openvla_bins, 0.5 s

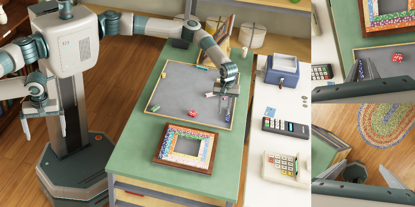R -444 126 1484, -5 76 65, -98 9 -19, 128. L 358 41 1915, 3 78 62, -97 -12 20, 29. Base. Camera 1341, 4 -76 -64

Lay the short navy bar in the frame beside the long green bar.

128 128 128 128 128 128 255 149 128 176 131 121 136 59 128 128 128
